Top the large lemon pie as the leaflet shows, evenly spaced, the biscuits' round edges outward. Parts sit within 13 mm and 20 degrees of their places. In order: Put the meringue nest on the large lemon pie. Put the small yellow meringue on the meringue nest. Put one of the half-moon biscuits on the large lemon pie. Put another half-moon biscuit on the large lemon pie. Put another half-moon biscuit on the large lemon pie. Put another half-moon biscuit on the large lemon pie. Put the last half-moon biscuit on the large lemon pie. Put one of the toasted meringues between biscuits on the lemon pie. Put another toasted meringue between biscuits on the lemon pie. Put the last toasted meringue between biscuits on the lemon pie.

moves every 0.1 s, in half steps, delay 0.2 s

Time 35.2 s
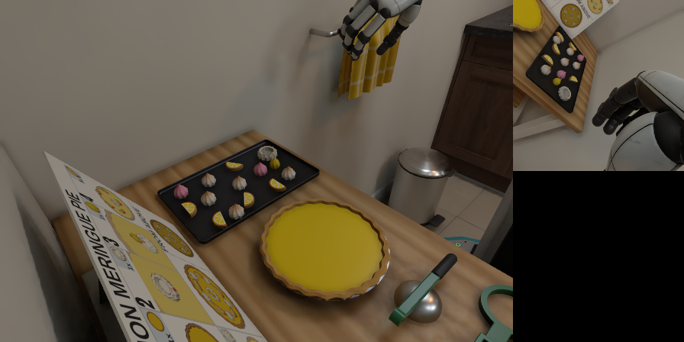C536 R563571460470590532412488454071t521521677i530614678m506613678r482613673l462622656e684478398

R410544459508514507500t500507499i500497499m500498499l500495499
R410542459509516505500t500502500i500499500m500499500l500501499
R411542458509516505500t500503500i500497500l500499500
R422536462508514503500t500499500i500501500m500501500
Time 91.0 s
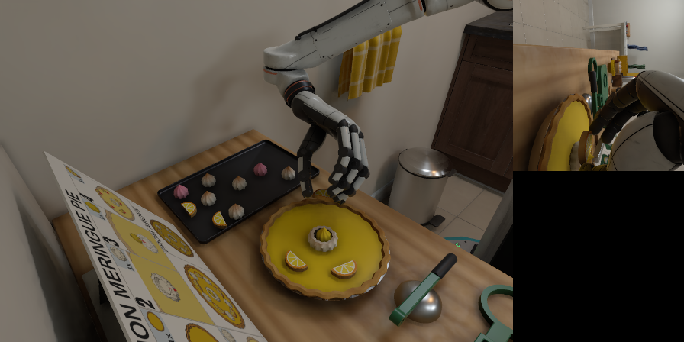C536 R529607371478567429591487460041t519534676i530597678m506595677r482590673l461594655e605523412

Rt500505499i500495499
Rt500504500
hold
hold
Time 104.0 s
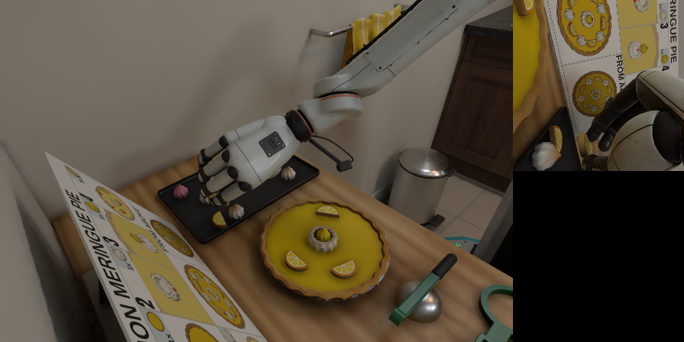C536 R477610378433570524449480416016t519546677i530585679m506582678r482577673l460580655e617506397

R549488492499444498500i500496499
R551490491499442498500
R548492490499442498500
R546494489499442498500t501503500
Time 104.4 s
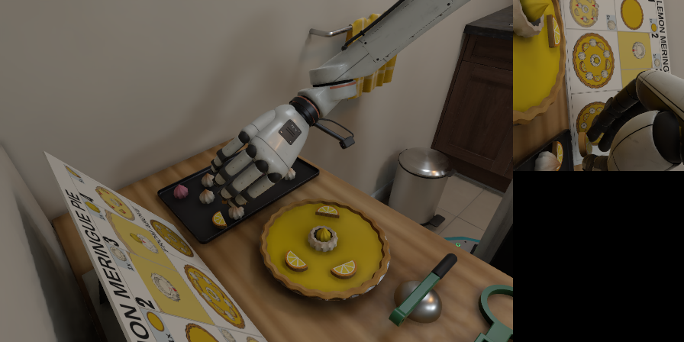C536 R485607374428570499482480404015t519547676i530585679m506581678r482577673l460580655e618505403

R543494488498442496500
R543496488498444496500m500501500
R544498486501442497500t501503499i499497499
R542500486500444500500
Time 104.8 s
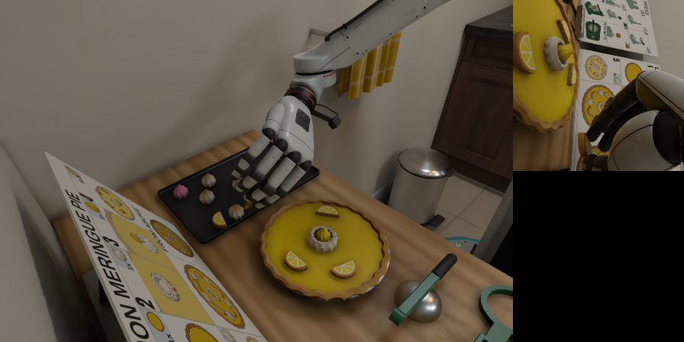C536 R496605370435570470523480405016t519546677i530585679m506581678r482577673l460580655e614510409

R538502486499448498500
R532504489499454498500
R523508489499466498500i500497499
R516512492500478500500
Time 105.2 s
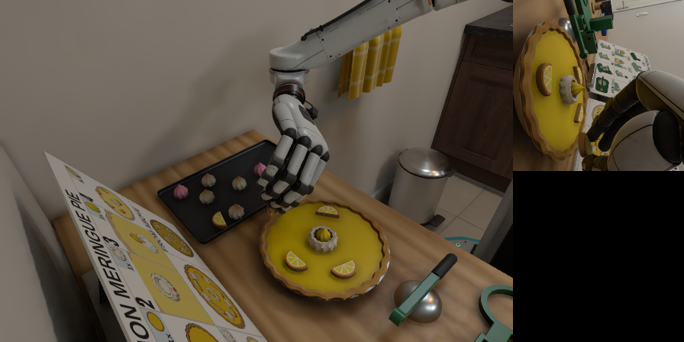C536 R505605366453570447559480422016t519546677i530585679m506582678r482577673l460580655e606521411

R509508496500488500500
R505502497
hold
Rt501504499
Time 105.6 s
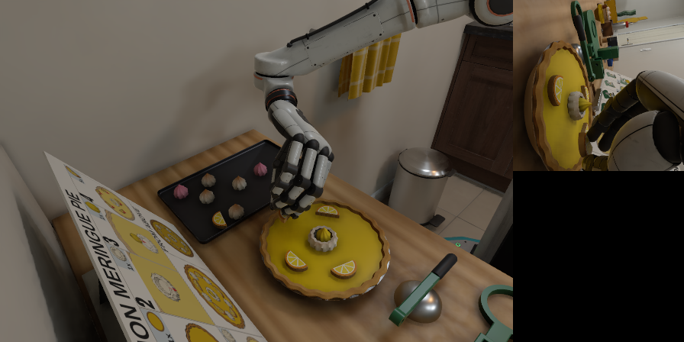C536 R509608364463571439572481434016t519546677i530585679m506582678r482577673l460580655e602529410

hold
R502508499
R503520496i500496499
R503526496
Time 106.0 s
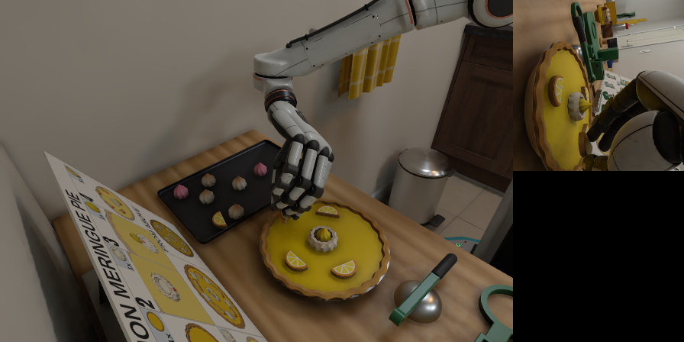C536 R509608364464571439572480434016t519546677i530585679m506582678r482577673l460580655e602529410

R501522497498502501500m500499500
R502516499
R503512501500500500500t501503499i500497499
R503506501t500501500i500499500m500501500
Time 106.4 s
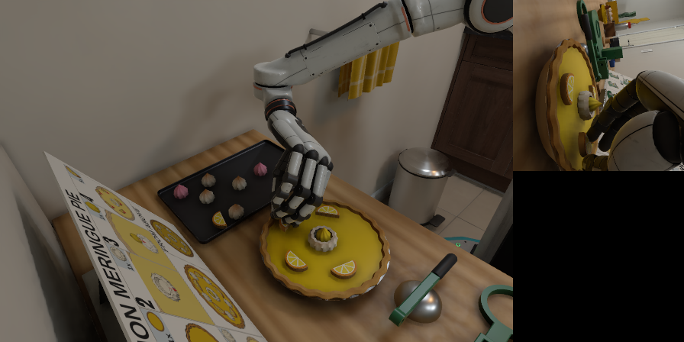C536 R509613363463570439572480434016t519546677i530585679m506582678r482577673l460580655e601531410

Rt500499500i500501500
Rt500498500i500501500m500502500r500502500l500502500
R502500499t501497500i500502500m500503500r500503500l500503500
Rt501496500i500502500m500504500r500504500l500503500
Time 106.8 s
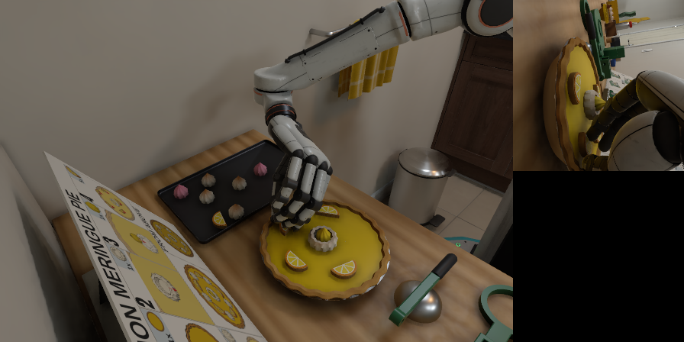C536 R509615363463570439572480434017t519546676i530586679m506582678r482577673l460580655e600533410

Rt501493500i500506499m500507500r500507500l500507500
R503498501t502491501m500507500r500511500l500511500
R503498501t503490501r500511500l500511500
Rt504490502
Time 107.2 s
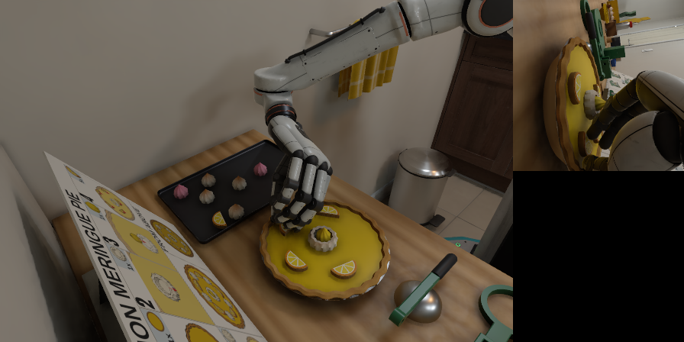C536 R509615363463570439572480434021t519546675i530589679m506587678r482582673l460585655e600533410

R501492502t504490502i499500500
R501482502t504489502
R496468506501504502500i500499500
R487456510502510504500t502491501i500501500m500502500r500502500l501502500
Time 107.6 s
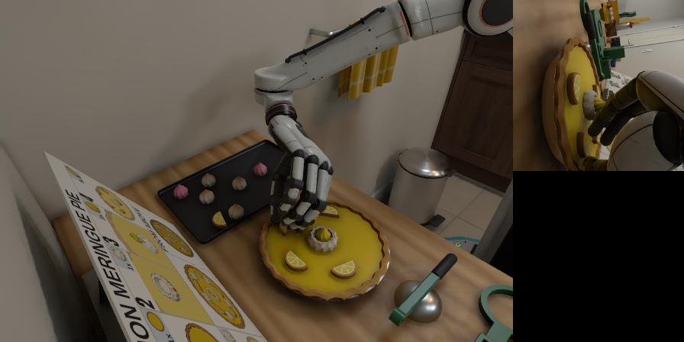C536 R509614363463570439572480434030t521541676i530593678m506592678r482593673l460596655e601532410

R471454518505522506500t499500500i500503500m500503500r500503500l501503500
R457464525508532507500t498504500
R445478533511538508500t498505499i500501500
R439488536511542510500m500501500
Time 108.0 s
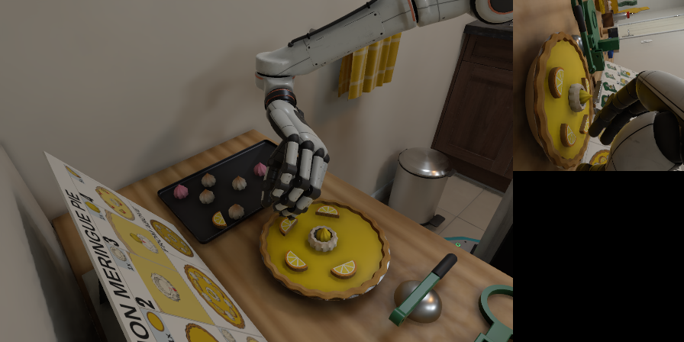C536 R505607366457570444567483427040t523532677i530594678m506594678r482594673l461597655e603526411

R439496536511544510500t500502500
R437500535513544509500
R439506531512540507500
R448512527512536506500
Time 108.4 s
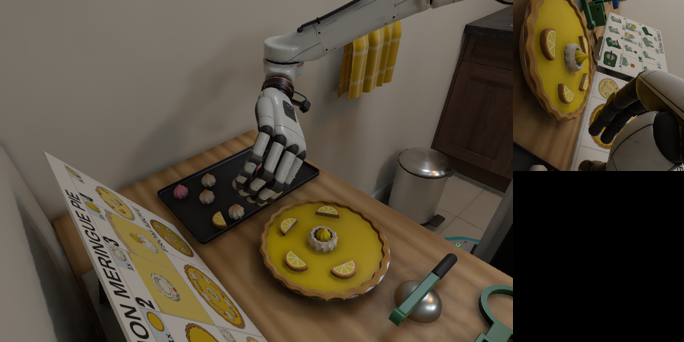C536 R489605375437571469539494408037t521537677i530595678m506595678r482596673l461598655e608518410

R461516521510528506500
R475518512507518506500
R488514508505510502500
R497506504
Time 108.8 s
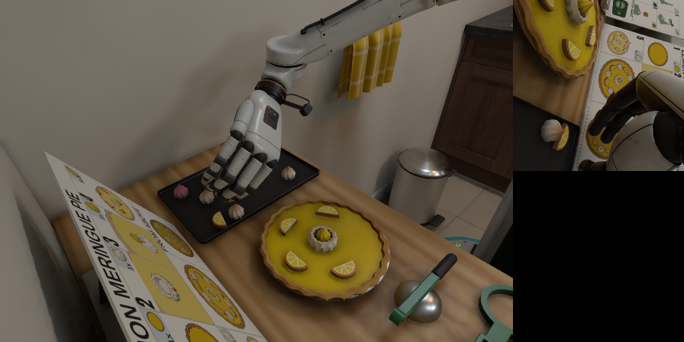C536 R478608381431571488518501402036t522538677i530595678m506595678r482596673l461598655e608518409

hold
hold
R502500499
R502512499499500503500
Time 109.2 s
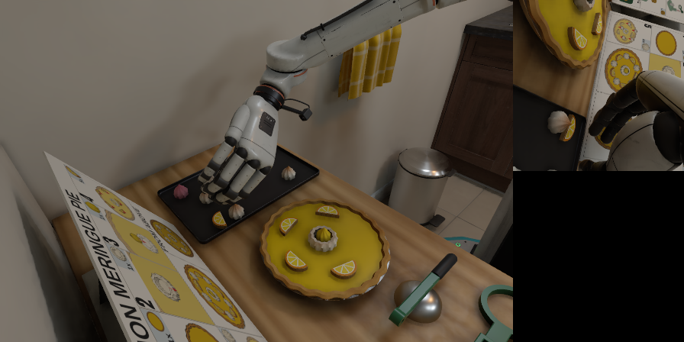C536 R476610382430571492514503401036t522538677i530595678m506595678r482596673l461598655e608519408

R504526498
R504534500
R504534498
R502528499
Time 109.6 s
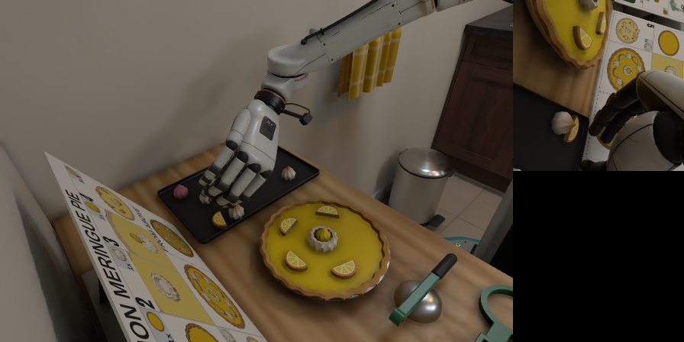C536 R476613382430571492514503401036t522538677i530595678m506595678r482596673l461598655e607520409

R502520499
R498510501
R496504500
R491504500
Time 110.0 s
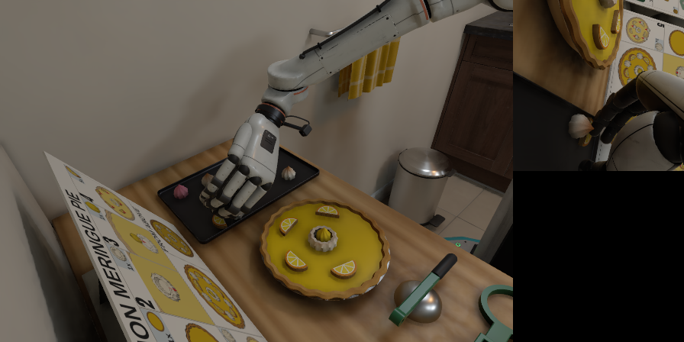C536 R476620382429570492514503401036t522538677i529594678m506595678r482596673l461598655e605522409

R490504498i501502500
R490504498
R490502498
R490502498i501503501
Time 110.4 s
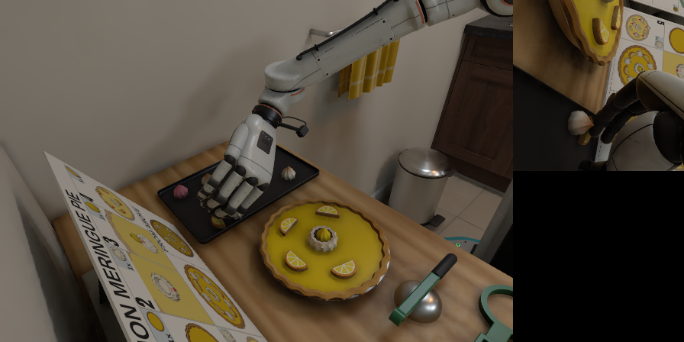C536 R474620382429570492514503401035t522538677i529594678m506595678r482596673l461598655e604525409

R492502497
R497504499
Ri501502501
hold
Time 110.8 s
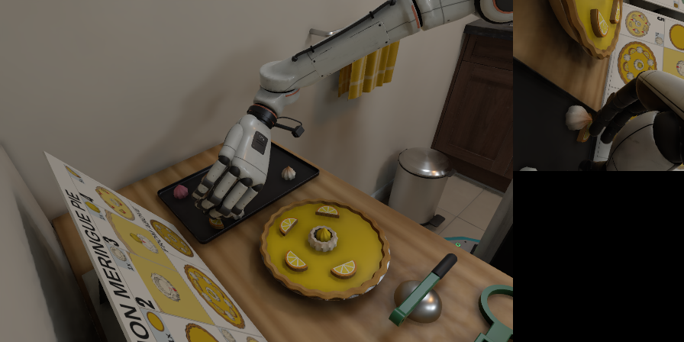C536 R472620381429570492514503401036t522538677i530595678m506595678r482596673l461598655e603527409

hold
R502492499
R504480498
R510462498
R517452499i499499500
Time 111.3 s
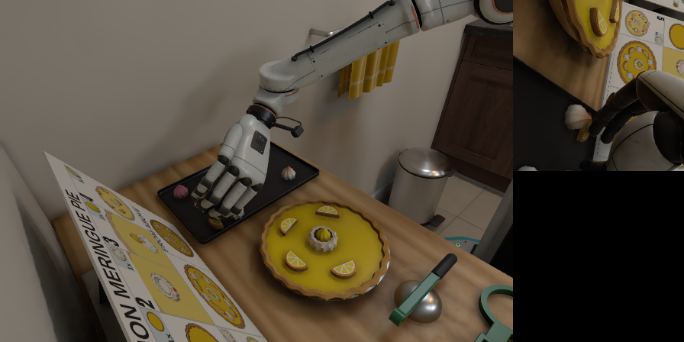C536 R471619381430570492514503401037t522538677i531596678m506595678r482596673l461598655e603526408

R523460498
R527482496502502499500
R519494498
hold
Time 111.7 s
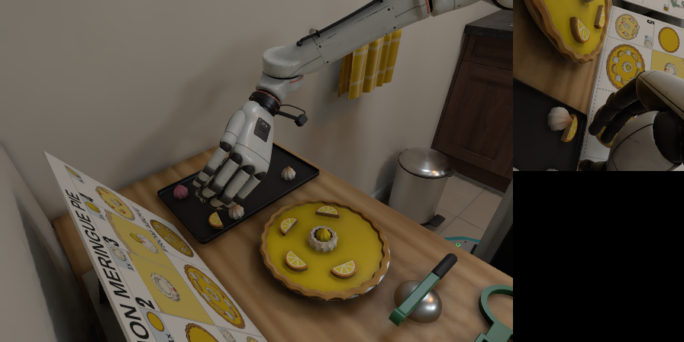C536 R474612381429570492514503401037t522538677i530596678m506595678r482596673l461598655e606521408

hold
hold
R502510499500498500500
R502524499
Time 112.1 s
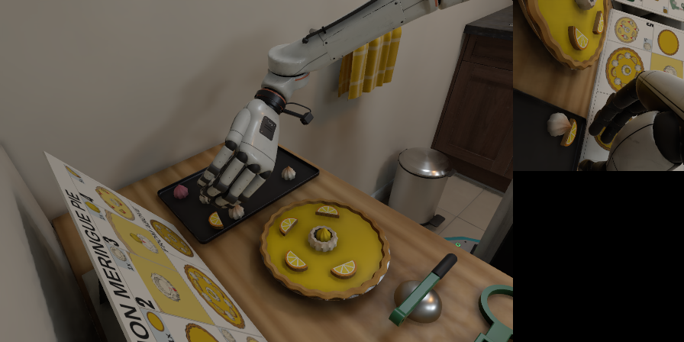C536 R476611381429571493513504401036t522538677i530595678m506595678r482596673l461598655e608518408

R503534501
R503532501498498501500
R504526500
R503520501
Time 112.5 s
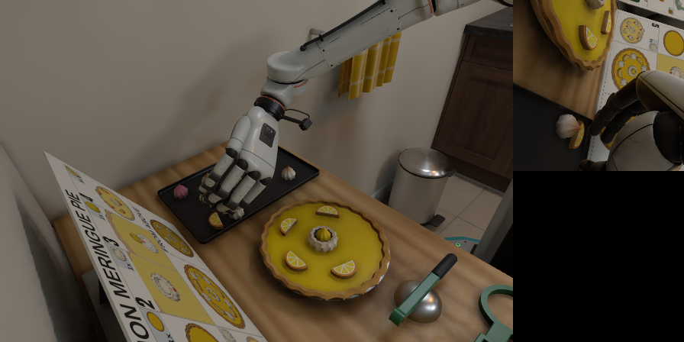C536 R476616381430571493514504401036t522538677i530595678m506595678r482596673l461598655e606521408

R498508501
R493502503
R492498502
R492498502
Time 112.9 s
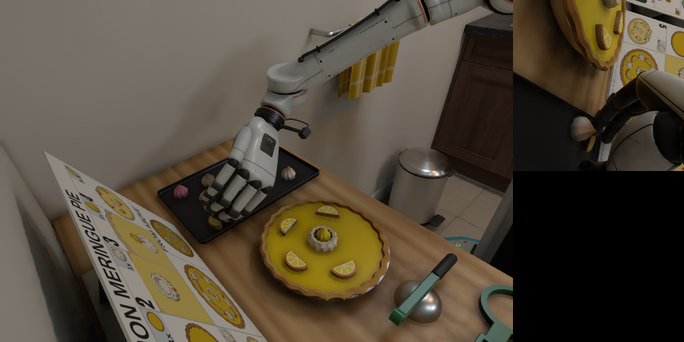C536 R476621381430570491515503401036t522538677i530595678m506595678r482596673l461598655e604524408

R492496502
R492498502
R490498502
R492498502
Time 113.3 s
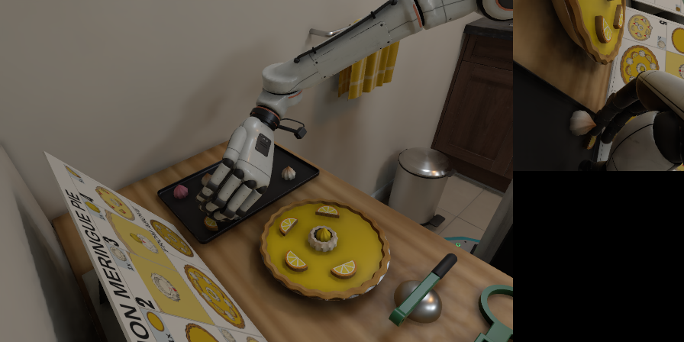C536 R473621381430571492515503401036t522538677i530595678m506595678r482596673l461598655e603527409

R496496502
hold
hold
R503486501
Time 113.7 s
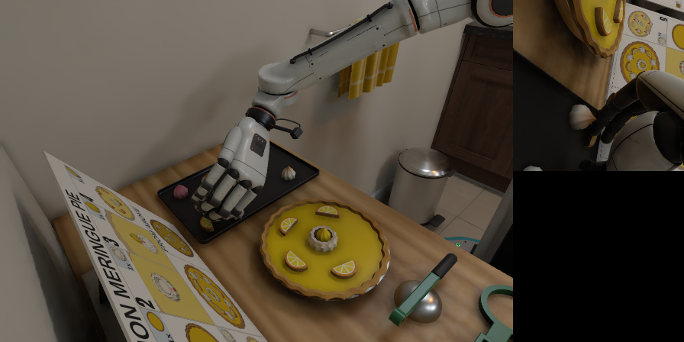C536 R471621381430571491515503401036t522538677i530595678m506595678r482596673l461598655e602528409

R502470499i500499500m500499501
R503450501499502503500m500499501
R504436500494504507500m500499500
R506420499486508513500
